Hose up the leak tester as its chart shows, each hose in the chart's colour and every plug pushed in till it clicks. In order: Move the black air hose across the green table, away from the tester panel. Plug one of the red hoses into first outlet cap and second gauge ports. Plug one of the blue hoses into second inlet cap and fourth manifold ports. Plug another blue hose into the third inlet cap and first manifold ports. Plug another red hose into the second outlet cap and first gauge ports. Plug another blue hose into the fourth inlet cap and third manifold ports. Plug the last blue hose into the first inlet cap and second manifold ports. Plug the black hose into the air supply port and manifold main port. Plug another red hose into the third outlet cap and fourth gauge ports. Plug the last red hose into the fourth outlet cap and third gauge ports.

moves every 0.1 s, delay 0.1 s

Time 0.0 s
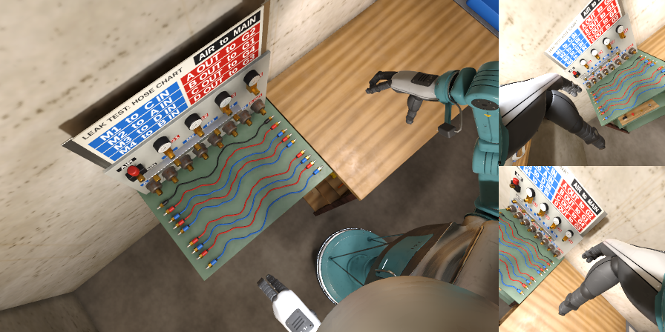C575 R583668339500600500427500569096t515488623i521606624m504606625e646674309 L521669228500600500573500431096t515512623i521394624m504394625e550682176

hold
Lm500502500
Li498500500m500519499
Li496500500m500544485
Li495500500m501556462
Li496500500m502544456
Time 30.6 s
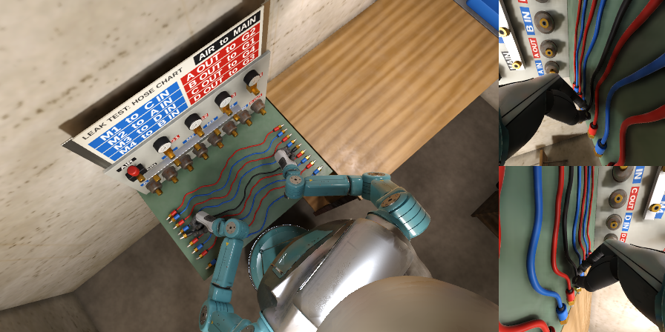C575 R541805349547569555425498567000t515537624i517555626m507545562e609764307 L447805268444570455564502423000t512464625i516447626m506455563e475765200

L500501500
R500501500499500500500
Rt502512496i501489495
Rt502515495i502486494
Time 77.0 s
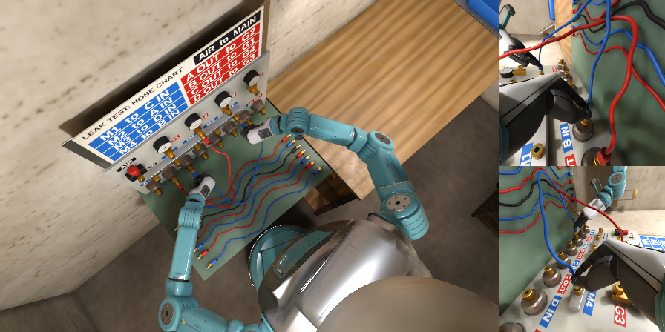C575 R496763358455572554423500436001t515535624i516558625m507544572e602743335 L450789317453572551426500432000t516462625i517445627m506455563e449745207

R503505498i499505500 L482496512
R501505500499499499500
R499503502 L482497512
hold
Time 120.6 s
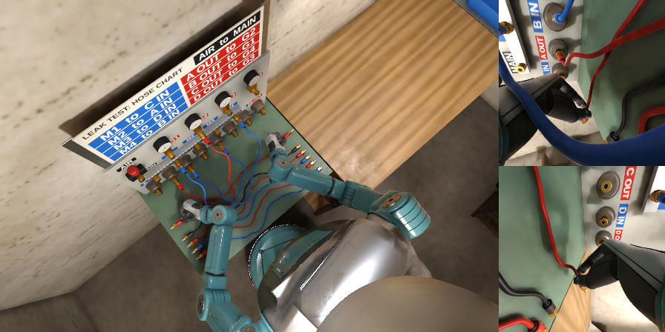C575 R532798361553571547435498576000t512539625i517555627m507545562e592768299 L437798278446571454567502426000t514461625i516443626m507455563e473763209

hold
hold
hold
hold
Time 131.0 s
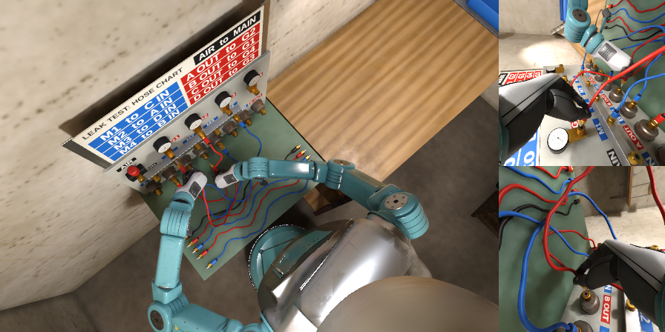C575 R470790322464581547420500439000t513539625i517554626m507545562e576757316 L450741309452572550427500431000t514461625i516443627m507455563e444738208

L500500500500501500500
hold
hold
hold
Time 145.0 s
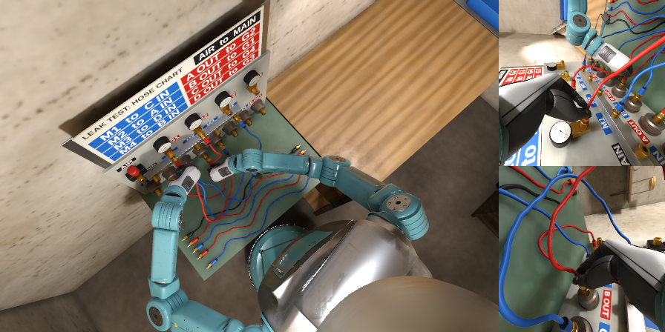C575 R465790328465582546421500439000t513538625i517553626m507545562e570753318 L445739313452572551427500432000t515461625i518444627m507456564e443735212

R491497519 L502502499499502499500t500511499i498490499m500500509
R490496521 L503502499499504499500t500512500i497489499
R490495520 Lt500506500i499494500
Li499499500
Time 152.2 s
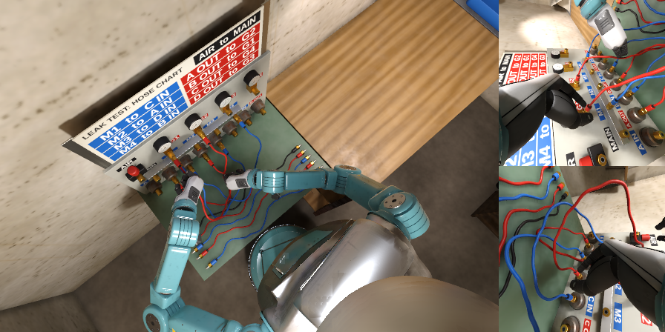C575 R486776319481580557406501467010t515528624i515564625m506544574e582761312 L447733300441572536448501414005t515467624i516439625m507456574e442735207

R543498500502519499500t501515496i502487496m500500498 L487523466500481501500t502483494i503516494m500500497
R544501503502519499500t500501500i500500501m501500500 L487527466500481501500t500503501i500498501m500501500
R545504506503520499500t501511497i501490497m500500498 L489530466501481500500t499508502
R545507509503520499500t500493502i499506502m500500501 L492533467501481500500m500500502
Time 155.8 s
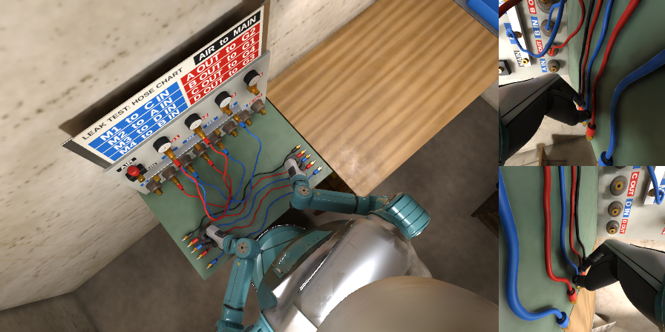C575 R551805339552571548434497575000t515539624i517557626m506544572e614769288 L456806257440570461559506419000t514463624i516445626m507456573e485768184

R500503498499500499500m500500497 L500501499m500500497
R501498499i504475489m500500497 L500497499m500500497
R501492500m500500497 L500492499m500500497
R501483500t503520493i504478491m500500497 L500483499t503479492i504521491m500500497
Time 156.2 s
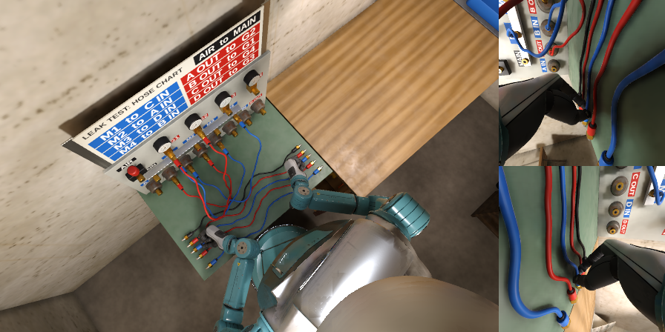C575 R551805338553571547434498575000t515539624i516557626m506544569e614769288 L456805256440570461559506419000t514463625i516445626m507456569e485768184

R500478500t502513495i502484494m500500497 L500478499t503485495i503515494m500500497
R500484500t502510497i502486496m500500497 L500485500t502488496i502513495m500500497
Rm500500497 Lm500500497
Ri502486495m500500497 L500499500m500500497
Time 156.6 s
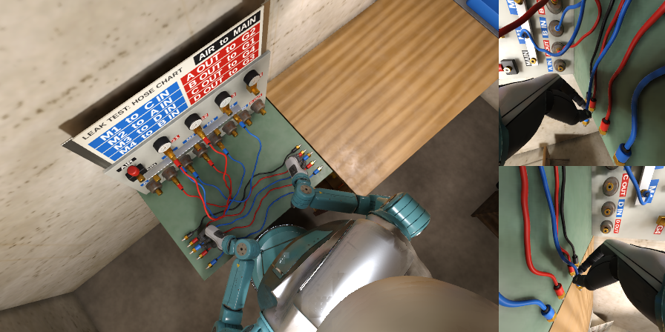C575 R552798338553571547434498575000t514539624i516557627m506544565e614769289 L456798256440570461559505419000t514463625i516445626m507456566e484768184

Rt502512496i502486495m500501498 Lm500499498
R499499500 L500499500
R498496501500498500500 L499494501
R497492501500495500500 L498487502
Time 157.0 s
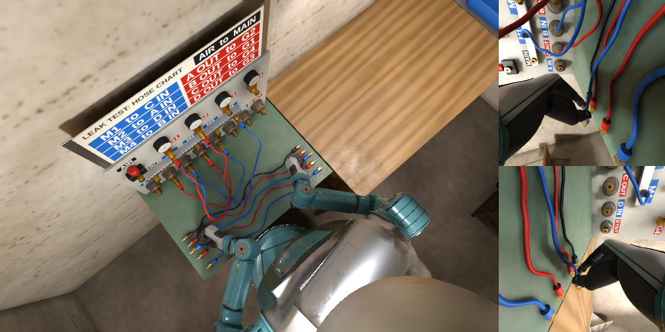C575 R551798338553571547434498575000t515538625i517556626m506545563e614769289 L456798256440570461559505419000t514463625i516445626m507455563e484768184

R495486502500491500500 L495476502
R493480504500488500500 L493466503
R490476507500485500500 L491457505500501500500e500501512
R488474509499482500500 L490452508500502500500e512505517
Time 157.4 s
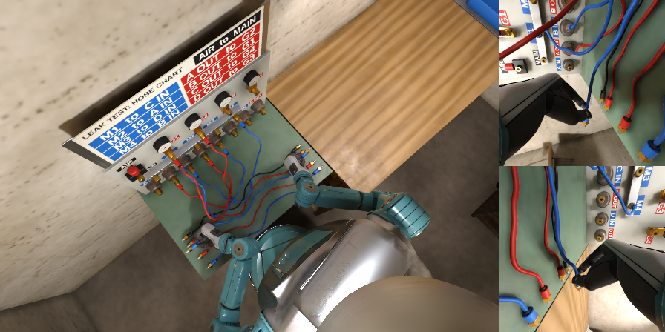C575 R548791340545571555424498565000t515538625i517556626m506545563e616768292 L454786257440570461559505419000t514463625i516445626m507455563e482767186

R486475510499481500500 L490450512500505500500t503485495i503515494e519507524
R485478511500481500500 L490452516499508500500t503483494i503518493e517506531
R484479513500481500500 L489454521499511501500t503481493i503520492e501501534
R484480514500481500500 L489456526499514501500t503479492i504522491e480492534
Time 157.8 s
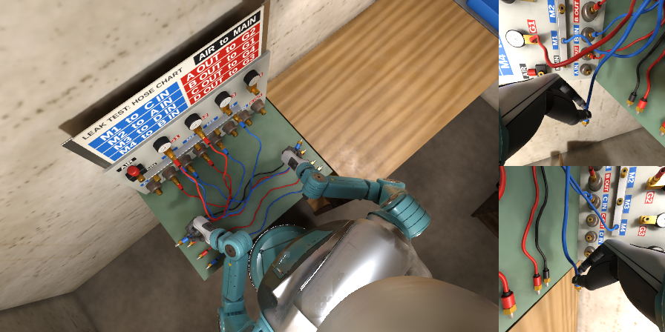C575 R541781344529571565409499541000t515538625i517556626m506545563e619764302 L449765263438571467551505414000t514463624i516445626m507455563e488770196

R484484514499481500500 L490457528499517501500t503477491i503524489e470486534
R484488514499481500500 L490457529499518501500t502480492i497519491m500500499
R486493515500481500500t501515495i502484494 L491458529499518500500t504479492i501522490
R486497516500480500500t502517494i503482493 L494460530500517500500t506478491i504524489
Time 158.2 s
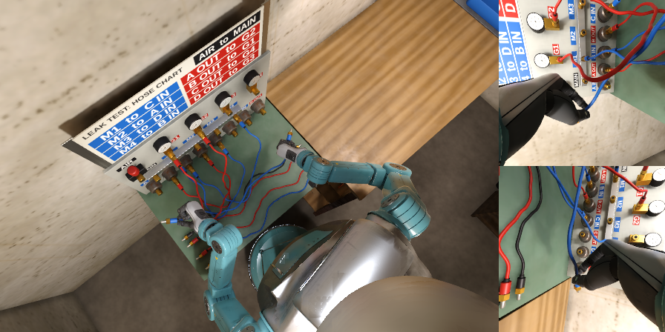C575 R534774350510571570401500514000t515538625i517556626m506545563e622757313 L445747276431570482529504404000t511461624i516446626m507455563e478765211

R487503516499480500500t502519493i503480492 L502467529500516500500e477478528
R487507516499481500500t502521492i503478491 L512476528500514500500e473476520
R488510515499481500500t502523490i501476489 L524487527500512500500t505480492i503522490e481480516
R488511514499481500500t502524490i501475489 L534496527500511500500t506478491i504524489e488483515
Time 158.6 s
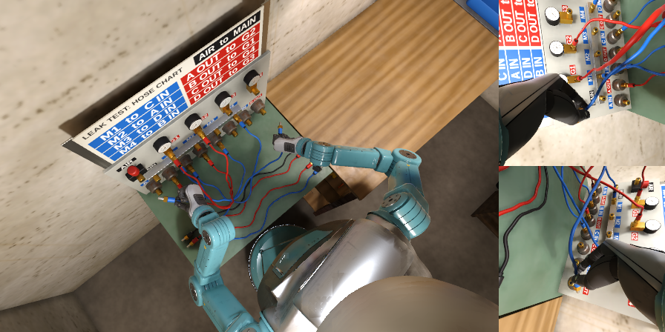C575 R527776357490572569401500486000t515539625i518556626m506545563e626748322 L447734289428570498507503400000t511461624i517446626m507455562e467755223

R490513512500480500500t503524490 L542501526500510500500t505481493i503521491e490483515
R491516508500480500500i504476489 L545504525500510500500t505479492i503523490e491482517
R491519505499481500500i504476489 L546506525500510499500t506478491i504524489e499485520
R491521502499481500500 L547507526499509499500e511493523
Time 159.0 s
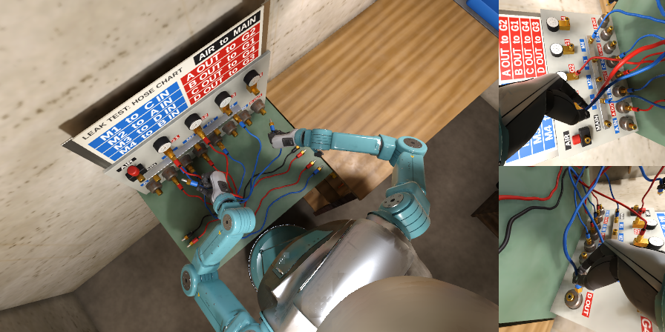C575 R522782361471572563409501458000t514538625i516555626m506545563e627740330 L464735301428569508492503400000t511461624i517446626m507455562e463748230

R490519500499483500500 L547506526500509499500
R489516498499486500500t503522491i504478490 L547506526500510499500t505484495i503518493
R486510496500490500500t503521492i503480491 L545507525500510500500t505489497i502512496
R485506495500493500500t502514496i502487495m500500499 L543508524500511500500
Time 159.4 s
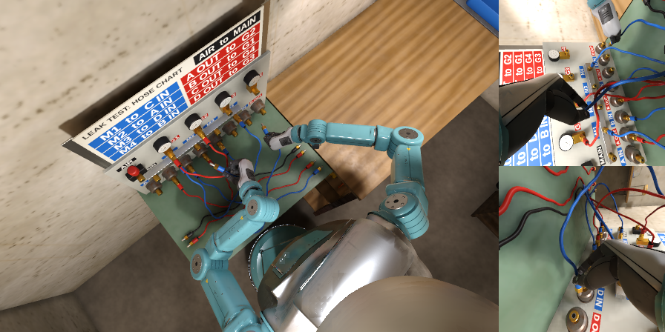C575 R517790361458572555421500439000t514538625i516554626m506545563e623734336 L484737313430570517478502402000t511461624i516446626m507455562e470746241

R488502495t502513496i501488496 L537511523500512500500t505488496i502514495e508494512
R491501495t501512496 L531516522500514500500t505485495i503516494e499493506
L522522520499516499500t505483494i503518492e495500497
R498499499 L516526519499518499500t506481493i504520491
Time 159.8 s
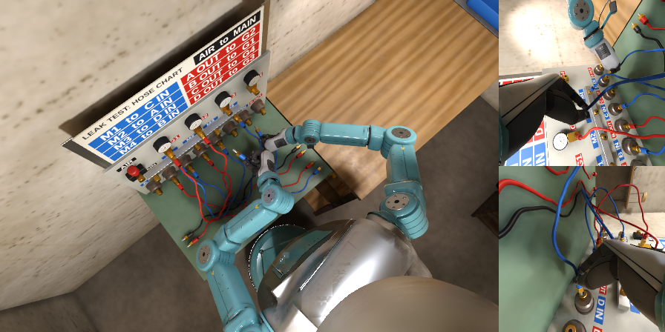C575 R512791359456572553424500435000t513539625i516556627m506545562e618736337 L499743323434569529461501408000t511461624i517446626m507455562e475744246

L510528517499519499500t506479492i504522490
L505527516500518499500t507477491i505525489
L497524514500515499500
L490520512500513500500
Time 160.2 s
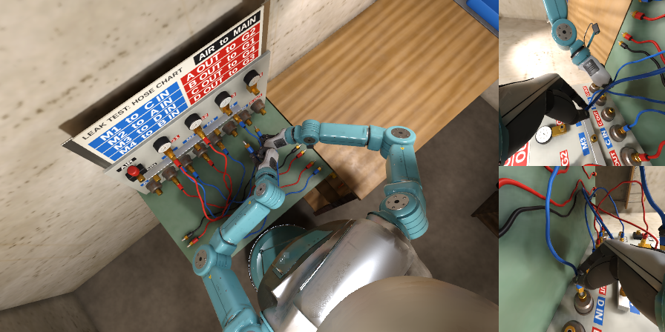C575 R512791359456572553424500435000t513539625i516556627m506545562e618736337 L503755331444570544439500421000t511461624i516446626m507455562e472746242

L481515510500510500500
L475512509500508500500t505483494i503518492
L471510508500507500500t505489497i502513496
L471509507500506500500
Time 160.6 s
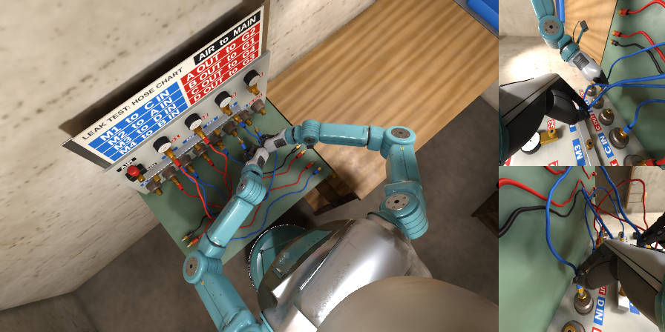C575 R512790359456572553424500435000t513539625i516556627m506545562e618736337 L495761336451570551428500431000t511461624i516446626m507455562e465745238

L474508506500505499500
L478508505500505499500t505487496i502513495
L484506504
L490503503500502500500
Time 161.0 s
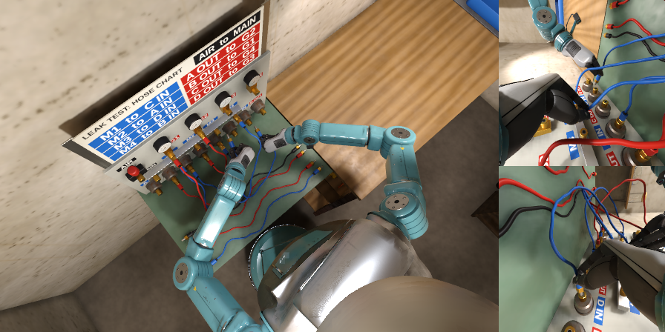C575 R512791358456573553424500435000t513539625i516556627m506545562e618736337 L484765338455571555423500436000t511462624i516446626m507455562e458741234

hold
L499500500
hold
hold
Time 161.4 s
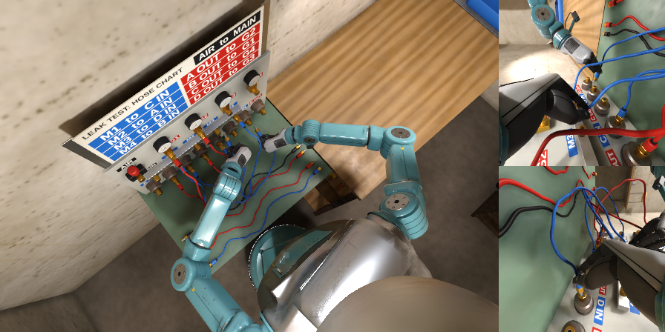C575 R512791359456573553424500435000t513539625i516556627m506545562e618736337 L483765339456571555422500437000t511462624i516446626m507455562e458741233

hold
hold
L501501499
hold
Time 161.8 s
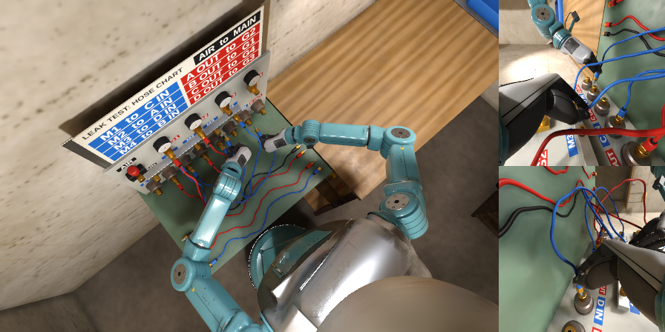C575 R512791359456573553424500435000t513539625i516556627m506545562e618736337 L483765339456571555422500437000t511462624i516446626m507455562e458741233

hold
hold
R497501500 L498501501495497496500
R494502501 L496502502490493492500
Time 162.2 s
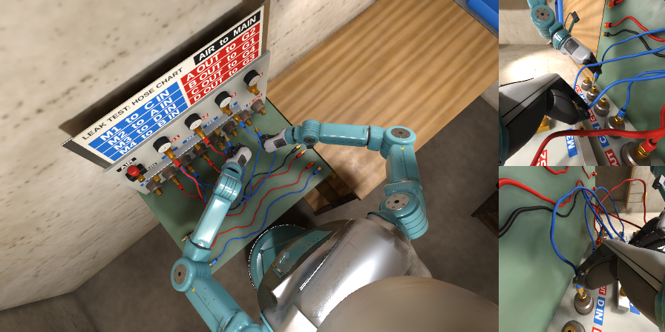C575 R512791359456572553424500435000t513539625i516556627m506545562e618736337 L483765338456572554423500437000t511462624i516446626m507455562e458741233

R492502501 L495502503488491490500
R493501501 L495502502489491491500
R495500502 L497502501493495495500
R497500503 L499500500
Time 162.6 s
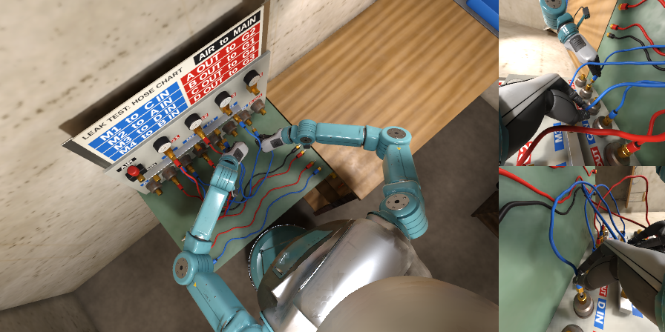C575 R508791359456573553424500435000t513539625i516556627m506545562e615737337 L481767339461584537431499428000t511462624i516446626m507455562e459738238

R498500503
R498499503
R500498504
R501498504
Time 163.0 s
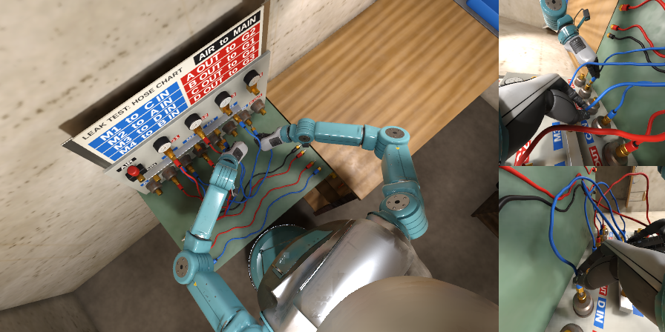C575 R508791360455572553424500435000t513539625i516556627m506545562e614737337 L481767338461585536431499428000t511462624i516446626m507455562e459738239

R503497505
R504496505
R503497504t503514495i503485494m500500501
R501499502t503517494i503483493
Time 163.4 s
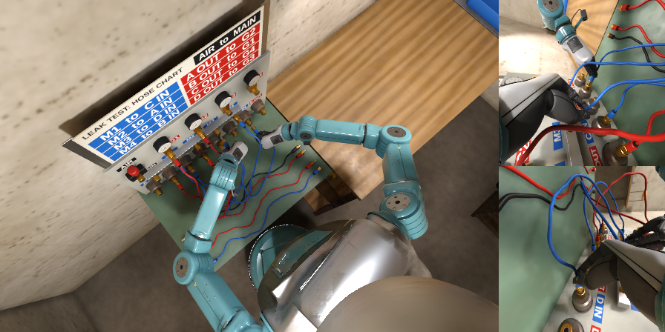C575 R509790362456573552424500435000t513538625i516556626m506545562e614736338 L481767338461585536431499428000t511462624i516446626m507455562e459738239

Rt503519493i503481492
Rt503517494i502483493
Rt504519494i504481493
Rt503516495i503484494
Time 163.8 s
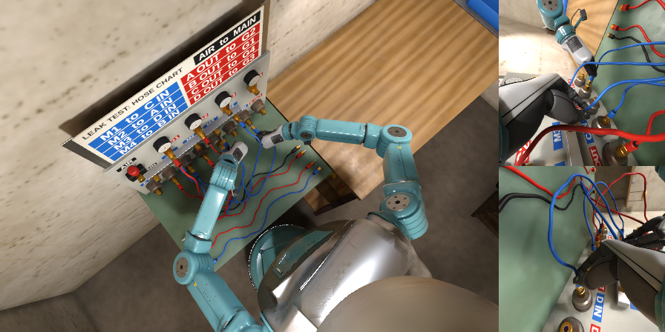C575 R509790362456573553424500435000t514539625i518555626m506545563e615736338 L481767338461585536431499428000t511462624i516446626m507455562e459738239

Rt502511497i500488496m500500502
R499500501t499510497i494492497m500499503 L499500501
R498500503i498490496 L497501502
R496499505t504512496i501488496 L497500503
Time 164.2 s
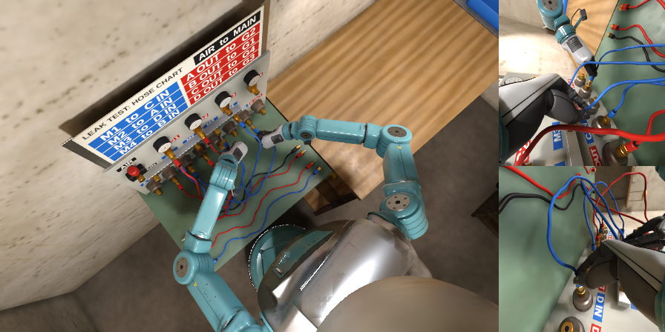C575 R509790362456573552424500435000t512539625i517554626m506544565e614736338 L481767339461585536431499428000t511462624i516446626m507455562e459738239

R495499507t503510497i500491497m500500501 L497500504500500499500
R495498508m500500502 L498499504
R495499507i501491497m500500503 L498499504
Rt504511497i502490497 L499498504
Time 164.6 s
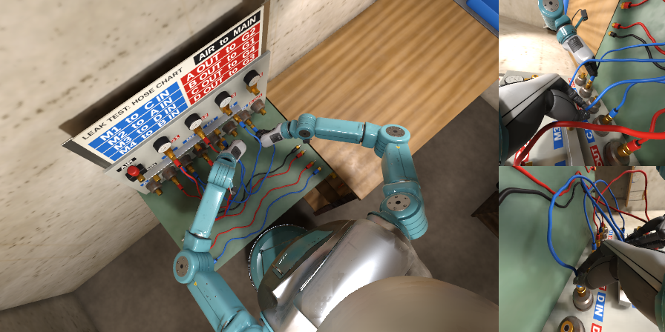C575 R508790363456573552424500435000t512538625i516554626m506544567e613736338 L480767340462585536431499428000t511462624i516446626m507455562e460737240

Rt504512496i502489496 L499497504
Rt504514496i502487496 L500496504
L502494503
Rt504516495i502485495m500500499 Lt505486496i503514495
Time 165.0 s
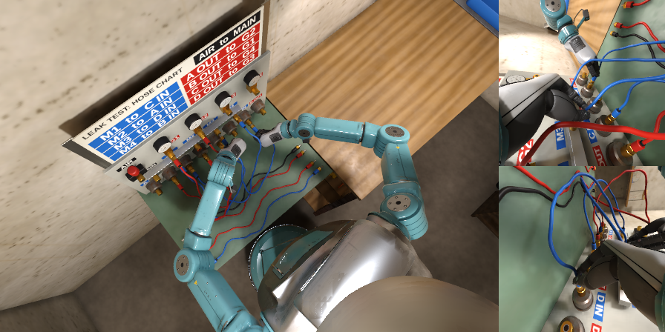C575 R508790363456573552424500435000t513537625i517554626m506544569e613736338 L480765341462585536431499428000t511462624i516446626m507455562e460736241

Rt504518494i502485494 L500499502t504487496i502513495
Rt503520494i501484494m500500498
Rt503521493i501483493 Lt504487496
Lt504486496i502514495
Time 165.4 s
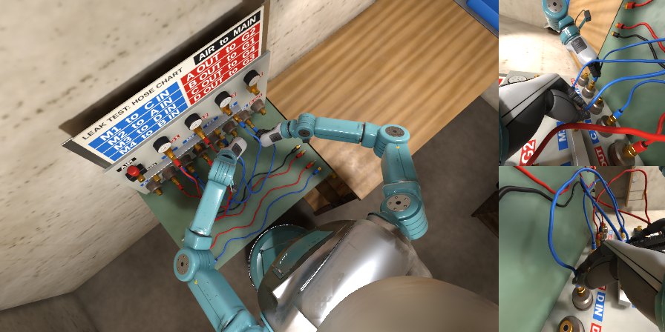C575 R508790363456573552424500435000t512537625i516553626m506544567e612736338 L481764341461585536431499428000t512462624i516446626m507455562e460736242

R496498506501500501500t505523492i504480492m500500498 Lt504487496i502513495
hold
Rt505525491i504478491 Lt505485495i503516494
Lt504488496i502513495
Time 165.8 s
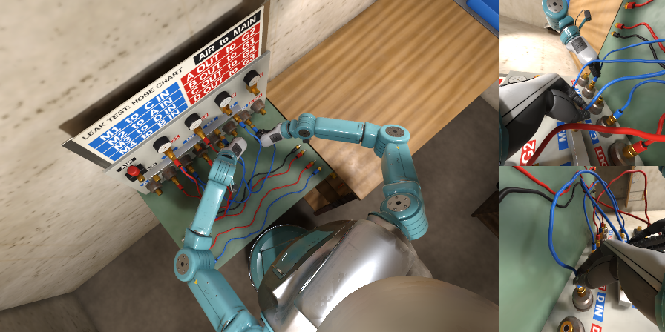C575 R508790363456573552424500435000t512538625i516553626m506544565e613736338 L481764341461585536431499428000t512461624i516446626m507455562e460736242

Rt505526490i504476490m500501499
hold
Rt505527490i504478490m500501498
Rt504530489i503477489
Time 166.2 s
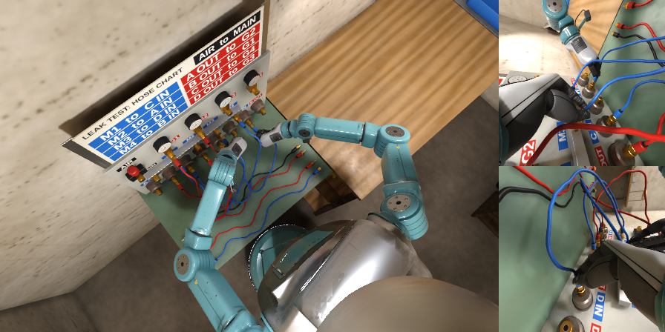C575 R508790363456573552424500435000t513538626i518550625m506545564e613736338 L481764341461585536431499428000t512461624i516446626m507455562e460736242

hold
hold
R496499506
hold
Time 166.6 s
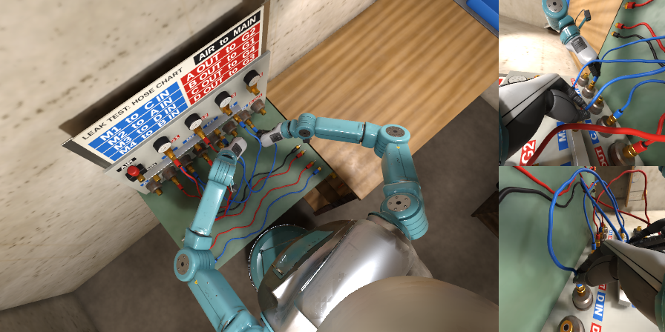C575 R508790364456573552424500435000t513540626i518551626m506545563e613736338 L481764341461585536431499428000t512461624i516446626m507455562e460736242

hold
hold
R494498508t505530487i504473486 L498500503t504486496i502515495
R492497512t505532486i505471485 L496500504i503515495
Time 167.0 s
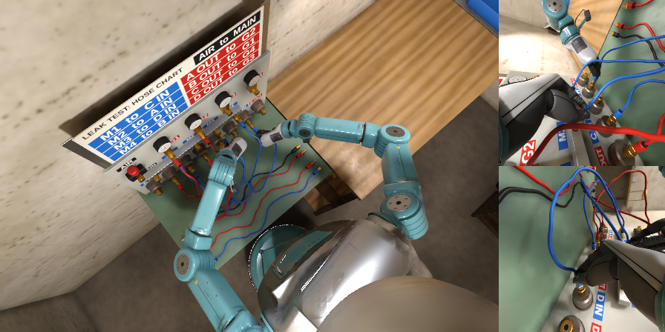C575 R508790364456573552424500435000t513540626i518552626m506545563e613736338 L481764341461585536431499428000t512461624i516446626m507455562e460736242

R489496515 L494501506t505484495i503517494
R487495519 L492502507t505480493i504519492
R488495519 L492501508t505477491i503522490
R487495521 L490501509t505475490i504524489
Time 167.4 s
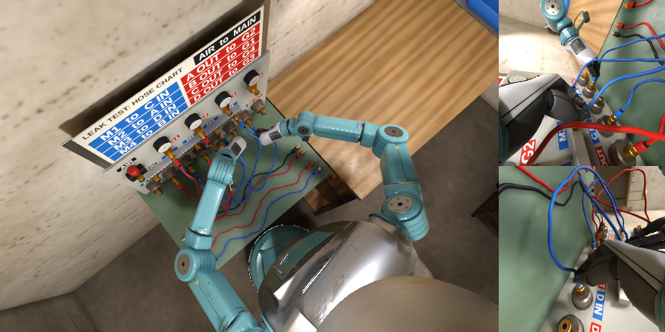C575 R507789365456574551425500434000t513540626i517551625m506545563e610736339 L480764342462585536431499428000t512462625i516447626m507455562e460735243

R498503503500500500500 L499504502499500499500t506474489i505525488
hold
L500503501i504525488
hold
